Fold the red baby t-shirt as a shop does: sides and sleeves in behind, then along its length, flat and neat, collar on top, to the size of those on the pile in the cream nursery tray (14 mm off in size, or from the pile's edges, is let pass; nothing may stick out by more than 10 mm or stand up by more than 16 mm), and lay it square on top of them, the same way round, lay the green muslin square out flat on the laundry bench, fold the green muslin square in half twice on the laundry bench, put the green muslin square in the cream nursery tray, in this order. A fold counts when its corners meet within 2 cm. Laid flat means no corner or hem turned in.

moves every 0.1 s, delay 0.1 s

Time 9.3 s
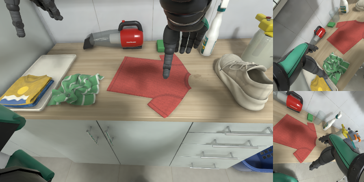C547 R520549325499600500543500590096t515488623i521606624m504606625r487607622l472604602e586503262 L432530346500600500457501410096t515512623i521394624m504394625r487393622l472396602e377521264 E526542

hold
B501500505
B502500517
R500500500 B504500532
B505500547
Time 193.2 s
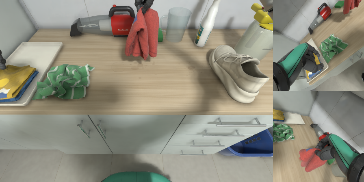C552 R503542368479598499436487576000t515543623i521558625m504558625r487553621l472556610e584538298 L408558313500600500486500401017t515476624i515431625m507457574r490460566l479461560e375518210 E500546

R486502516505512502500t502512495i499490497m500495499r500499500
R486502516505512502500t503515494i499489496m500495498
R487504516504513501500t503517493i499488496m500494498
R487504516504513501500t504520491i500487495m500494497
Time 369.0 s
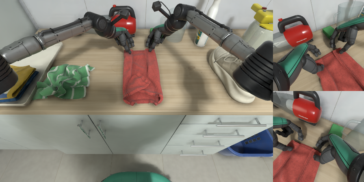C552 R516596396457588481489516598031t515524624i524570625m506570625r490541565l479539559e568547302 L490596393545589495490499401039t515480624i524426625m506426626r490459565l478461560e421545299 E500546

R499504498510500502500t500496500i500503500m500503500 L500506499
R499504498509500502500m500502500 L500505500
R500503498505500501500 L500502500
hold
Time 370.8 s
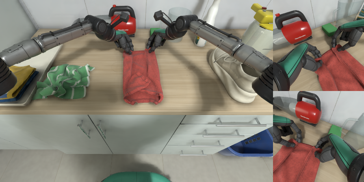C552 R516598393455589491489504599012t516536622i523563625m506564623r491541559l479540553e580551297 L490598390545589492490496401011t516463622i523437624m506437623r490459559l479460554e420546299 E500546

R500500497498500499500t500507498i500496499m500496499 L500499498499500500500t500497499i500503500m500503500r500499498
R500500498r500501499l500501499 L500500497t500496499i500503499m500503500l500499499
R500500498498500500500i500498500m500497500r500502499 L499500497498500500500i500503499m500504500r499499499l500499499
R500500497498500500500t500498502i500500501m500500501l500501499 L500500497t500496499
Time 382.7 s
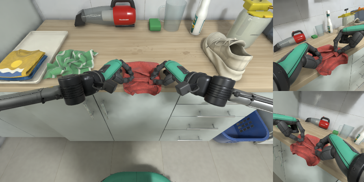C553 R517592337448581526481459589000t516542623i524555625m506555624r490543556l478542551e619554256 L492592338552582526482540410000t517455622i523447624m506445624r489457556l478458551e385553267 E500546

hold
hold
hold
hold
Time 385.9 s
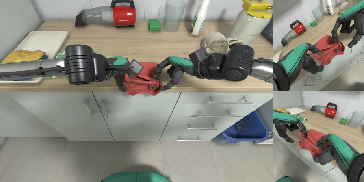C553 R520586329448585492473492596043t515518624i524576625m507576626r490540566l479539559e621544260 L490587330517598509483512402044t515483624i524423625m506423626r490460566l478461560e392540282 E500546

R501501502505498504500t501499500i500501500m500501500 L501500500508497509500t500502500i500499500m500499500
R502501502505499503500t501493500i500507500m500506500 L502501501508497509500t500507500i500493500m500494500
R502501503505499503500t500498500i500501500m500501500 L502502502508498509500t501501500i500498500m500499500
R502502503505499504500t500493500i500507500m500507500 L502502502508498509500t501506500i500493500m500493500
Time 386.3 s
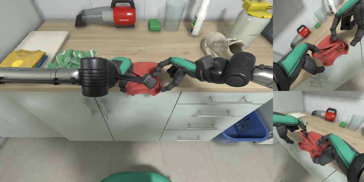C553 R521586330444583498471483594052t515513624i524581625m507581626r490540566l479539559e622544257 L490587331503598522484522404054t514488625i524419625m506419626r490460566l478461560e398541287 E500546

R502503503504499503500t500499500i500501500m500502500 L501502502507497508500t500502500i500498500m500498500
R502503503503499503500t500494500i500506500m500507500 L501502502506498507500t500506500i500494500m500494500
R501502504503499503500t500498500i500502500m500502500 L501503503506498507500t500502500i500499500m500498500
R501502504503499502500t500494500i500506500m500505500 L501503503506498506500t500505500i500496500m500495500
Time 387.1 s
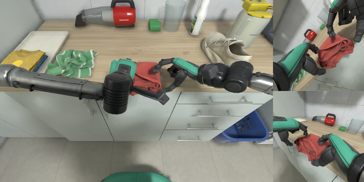C553 R522588333438579503470473591070t515504624i524590626m507589626r490540566l479539559e623545255 L490589333485592537484535408070t515496625i524411626m507410626r490460566l478461560e408542294 E500546

hold
hold
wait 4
R499502499501500500500m500501500 L499496497t500502500i500498500m500498500e500496500
R499504498502501501500t500499500i500501500m500502500 L499493495t500503500i500496500m500497500e501492501
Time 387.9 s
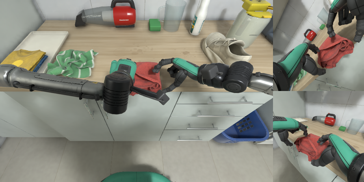C553 R522588333438579504470472591071t515504624i524590626m507589626r490540566l479539559e623545255 L490589333485592537484534407071t515496625i524411626m507410626r490460566l478461560e408542294 E500546

R499505498503502501500 L500492495t500503500e500495501
R500507498503502501500t500498500i500502500m500502500 L500493496t500503500i500497500m500497500
R499507498503502501500 L499495497t500503500i500498500
R499508497504503501500t500498500i500502500m499502500 L499496499t500503500i500497500m500497500
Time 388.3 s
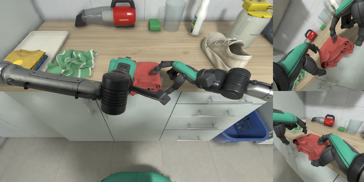C553 R522591333437578508473468591074t515502624i524591626m507592626r490540566l479539559e623547254 L490585331485592537484534408078t515500625i524407626m507407626r490460566l478461560e408540294 E500546

R498508497504503501500t500498500i500502500 L500498502499500500500t500504500i500496500m500497500
R498508498504502501500 L500499504m500497500
R499509499504502501500 L500500507499500500500t500504500i500496500m500496500
R500509499505502501500e498511493 L499501509498500501500t500503500m500496500
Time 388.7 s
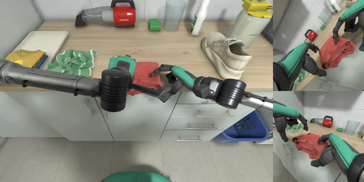C553 R521594332437576515477462590078t515500624i524593626m506593626r490540566l479539559e622552251 L490585332485592536484533407086t515504625i524402626m507403626r490460566l478461560e407540294 E500546

R499508499505502502500 L499502508t500504500i500496500m500495500
R499508499505501501500t500499500i500501500m500501500 L500501507499500500500
R499508499504501501500 L500503505498500500500t500502500
R499507499504501501500 L500504504498500500500t500502500i500499500m500498500
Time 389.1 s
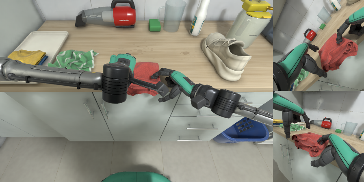C552 R521599332436573522479456587079t515500624i524594626m506594626r490540566l479539559e621558248 L489586336484593533484531406095t515508624i524397625m507398626r490460566l478461560e407540294 E500546

R499506500503501501500 L500507503498500500500
R499505500503501501500 L500509503498500501500t500501500i500498500
L500511502498500501500
L501511502498500500500t500501500m500499500
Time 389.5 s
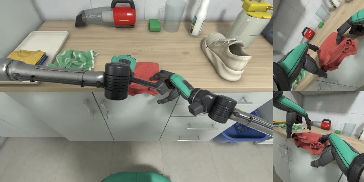C552 R520601332435571526481451585080t515499624i524594626m506594626r490540566l479539559e619563245 L489589337484594530483528405096t515510624i524397625m507396626r490460566l478461560e408541294 E500546

R500500500 L500511502498500500500
Rm501500500 L500510501498500500500m500500499
L500508498500500500500i500501500
L500506496503500499500t500499501i500502501m500502500
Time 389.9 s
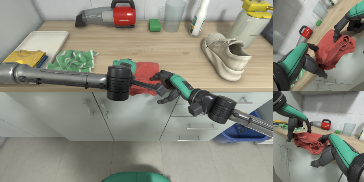C552 R520601332435571527481451585080t515499624i524594626m506594626r490540566l479539559e619564244 L490594337484595528483525405096t515510624i524396625m507396625r490460566l478461560e408543294 E500546

Rm500500499 L500506494505500499500e501502500
L500506492505500499500t500499500i500503500
L501505491505500499500t500495502i499506501m500504500r500500499
L501505492504500499500t500497501i500501500m500502500r500499500
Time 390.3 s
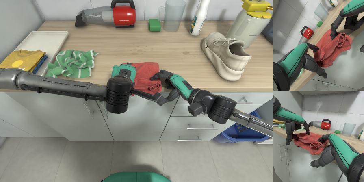C553 R520601332435571527481451585080t515499624i524594626m507594625r490540566l479539559e619564244 L490597335485593534484532407096t515509624i524399626m507398626r490460566l478461560e408544294 E500546

Rm500500501 L501505493505500499500t500496501i500501500r500499500
L501505494507500499500t500492502i500503501m500503501r500500498l501500498
L501505495508500499500t500497500i500503500m500503500r500501500l501500500
L501505496508500499500t500499500i500501500
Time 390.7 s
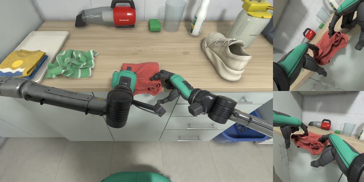C553 R520601332435571527481451585080t515499624i524594626m507595625r490540566l479539559e619564244 L490599332486590542484540410086t515502626i524402626m507401626r490459565l479461559e409547293 E500546

L501505497507500499500t500505498i500499499r500500501
L500504497507500498500t500500499i500502500m500502500
L500504498t500495501m500504500
L500503499502500500500t500499500i500501500m500502500
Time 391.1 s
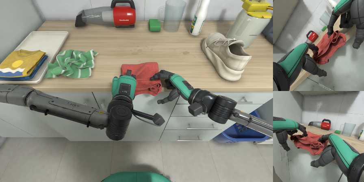C553 R520601332435571527481451585080t515499624i524594626m507594626r490540566l479539559e619564244 L490601331488585552485550415085t515503625i524403626m507403626r490460566l479461559e410550293 E500546

L500504500502500500500t500498500i500501500
L500503501t500492501i500504501m500503500r500500498l500500498
L500502501t500501500i500499500m499500500r500500501l500501500e502498502
Lt500495500i500503500m500504499r500500499l500500499
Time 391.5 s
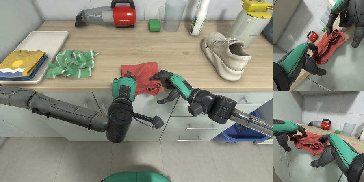C553 R520601332435571527481451585080t515499624i524594626m507594626r490540566l479539559e619564244 L491602332488584553485552416077t515497626i524405626m507406625r490460565l479461559e410552293 E500546

Lt500504499i500499499m500499500r500500501l500500501
Rm499500500 Lt500499500i500501500m500503500
Lt500504499m500498500
hold
Lm500498500
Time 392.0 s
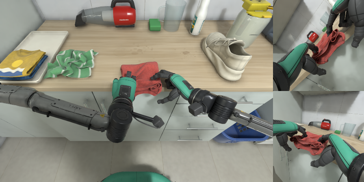C553 R520601332435571527481451585080t515499624i524594626m506595626r490540566l479539559e619564244 L491602332488584553485552416078t515499625i524405626m506407625r490460566l479461559e411551293 E500546

hold
Rt500502500i500498500m500498500 Lt500499500m500501500
R499501501503500500500t500505501 L500501500504500499500t500496500m500502500
R499502502506500501500t500502500i500499500 L500503501508500499500t501490501i500503500m500505500r500500498l500500498
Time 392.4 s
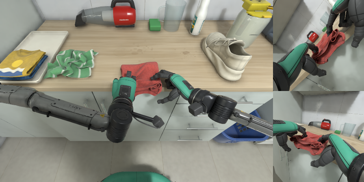C553 R520601332435571527481451585078t515500624i524593626m506594626r490540566l479539559e619564244 L491602332488583554485552416080t515500624i524405626m506406625r490460566l479461559e411551293 E500546

R499503502507500502500t500503500m500499500 L500504502509500499500t500498500m500502500r500500501l500500501
R500503502507500502500t500508500i500497500m500496499r500500498l500500498 L500503502508500498500t500496500i500502500m500503500r500499500l501500500
R500503502507500501500t500502500m500497500r500500501l501500500 L500503502507500498500t500502499r500500501l500500501
R499502502506500501500t500504500m500497500r500500499 L500502502507500499500t500499500i500503500m500503500
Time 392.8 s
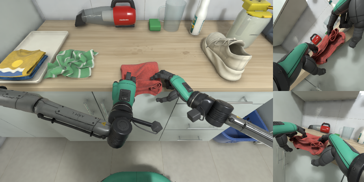C553 R520602333433566534482442579070t515506625i524591626m506591625r490540565l478539558e616571239 L491603333490576564487563423072t515495625i524408626m506409625r490460566l479461559e412553293 E500546

R499501502505500501500t500499500r500500501l500500501 L501501502506500499500
R499501502505500501500 L501501502506500499500t500497500i500503500m500504500
R499500502505501502500t500507500i500496500m500496500r500500499l500500499 L501501502506500499500i500504500
R500500502505501502500t500502500m500495500r500500501l500500501 L500500503506500499500t500496500m500504500
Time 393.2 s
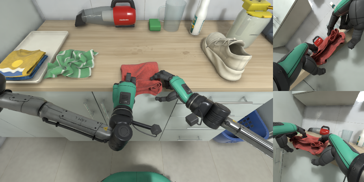C553 R520602334433562539483435574068t515507625i524590626m506589625r490540566l478539559e612577235 L491604334491570571487570430067t515494624i523410626m506412625r490460566l478461559e413555293 E500546

R500500502505500501500t500502500i500496500m500495500 L500500502505500499500i500503500m500503500
R499500502504500501500t500501500i500496500m500495500r500500501l500500501 L500500502504500499500t500497500i500504500m500504500
R499500502503500501500i500496500 L500500502503500499500i500504500
R500500502503500500500t500503500i500499500m500498500r500500499l501500499 L500499501502500499500t500497500i500504500m500503500
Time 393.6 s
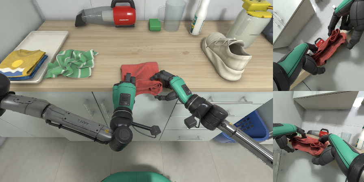C553 R519602335431558544485430570058t515510625i524584626m506583625r490540566l478539560e607583232 L491603335492564576489575435060t515490624i523415626m506416625r490460566l478461559e414557293 E500546

R500498501501500500500t500500499i500498500m500498500l501500500 L501499501t500499500i500500499m500501500
R500498501499500500500t500503500i500496500m500496500 L501498501499500501500t500493500i500502500m500504500r500500499l501500499
R499497501497500499500t500501500i500499500m500499500 L500497501496500501500t500497500i500504500r500500501l501500500
R499497501495500499500t500507500i500497500m500496500r500500499l500500499 L500496501493500501500t500496500i500503500r500500499
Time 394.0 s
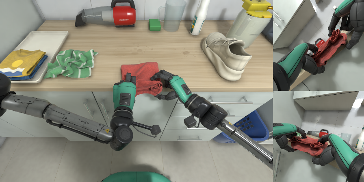C553 R519602336432558544485430569053t515513625i524581626m506580625r490540566l479539560e607583232 L491603336492565576488575435053t515486624i523417625m506419625r490460566l479461559e415557293 E500546

R499496501494500499500t500501500i500498500m500498500r500500501l499500500 L500495501492500502500t500499500r500500501
R500496501493500499500t500504500i500495500m500495500 L500494502491500502500t500496500i500505500m500505500
R500496501493500498500t500501500i500499500m500499500r500500501 L500494502490500502500
R500496501493500498500t500510499i500496500m500495499r500501498l501500499 L500495501490500502500t500496500i500505500m500505500
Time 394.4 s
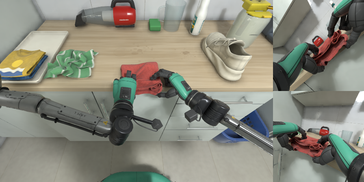C553 R519600336433563538484437576046t515516625i524577626m506577625r490540566l478539560e612577237 L491601336490574567487566426046t515483624i523421625m506423625r490460566l479461559e413554293 E500546

R500496501492500498500t501518497i499492499m500492498r500500497l501501497 L500495502490500502500t500496500i500505500m500504500
R500496502492500498500t501521495i499489498m500489497r500500497e511474521 L500495502490500501500t500496499i500503499r500500499
R500497502492500498500t501517496i499489498m500490498r500500497l501501497e510473520 L501496502490500501500t500488498i500506499m500506498r500500497l500500498
R501497502491500498500t501510497i500492498m500491498r500500497l501500498 L501496502490500502500t501481495i499510498m500510497
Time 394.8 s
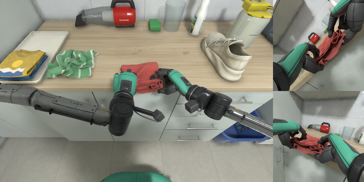C553 R519599337435569531482446582019t516534622i523568624m506569623r490540563l479540557e617568246 L491600336488583555486553417036t516478624i523426625m506428625r490460566l479461559e411552293 E500546

R501496503490500498500t500507499i500495500r500500497l500500498 L500496503489500503500t501482496r500500497l501500497
R501496503490500498500t500508498i500496500m500494499r500500497l500500498 L500496503489500502500t501487497i499508499m500508499r500500497
R500498502493500498500t499503500i500499501m500497501l500500498 L500498502493500501500t500493498i500506499m500506499r500500497l501499497
Rt499495502i500501501m500499502r500501497l500501498 Lt500496499r500500497
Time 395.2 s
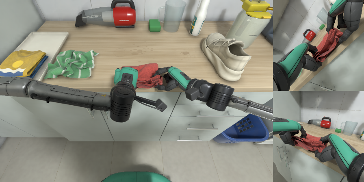C552 R519598338436574521481459589008t517540621i523563624m506563623r490540560l479540554e620557254 L492599337486590542484539409010t517460620i523435624m506437623r490460562l479461556e410549294 E500546

Rt499493503 Lt499500501i500503500m500503500r500500497l500500498
Rt499495502r499502499 Lt499503502i500502501m500501501r500500497l500500498
Rt499499501i500499500r499501501l500500501 L500500500t499504502i500501501l500500498
Rr500500502l500499502 Lt499504501r499499499l500499499
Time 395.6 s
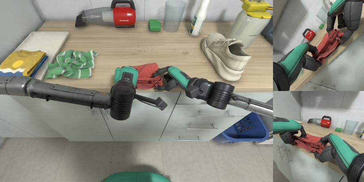C552 R519598338437575520481460590015t516533624i523564625m507563625r490542558l478541553e620556255 L491598337486590541484539409011t516463622i523436625m506438624r491460559l479460553e410548294 E500546

Rt499500500r500500503 Lt499503501r499498500
Rr500499503l501499502 Lt499502501r499498501l500500501
Rt500499500l501500502 Lt499502501r500499502l500500502
Rr500499502l501500502 Lr500500503l500501503
Rr500500502l500500502 Lr500501503
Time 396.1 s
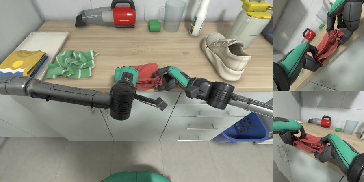C552 R519598338437575520481460590015t515533624i523563625m507563625r490541561l479540555e620556255 L492598337486590541484539409015t516468624i523437625m506438624r490459559l478460553e410548294 E500546

Ri501500500 Lt500501500m500500501r500501503l501501502
Ll501500502
Rt500499500r500500501 Lr500500502
Rl501500501
Li501500500l500500501
hold
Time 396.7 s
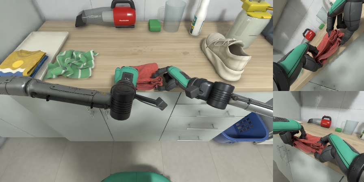C552 R519598338437575520481460590017t515531624i524563625m507563625r490541564l479540558e620556255 L492598337486590541484539409017t516469624i524437625m506438625r490460564l479460558e410548294 E500546

hold
R500499501499500500500t500499500i500501500m500501500r500500501 L500499501498500500500t499501500i500499500m500499500r500500501l500500501
R500499502498500500500l500499501 L500499502m500498500r500500502
R500499503t500498501m500502501r500500502 L500499503498500501500l500500501
R499499502t500501501i500499501m500499501 L500498503498500501500t500499500i500502500m500501500
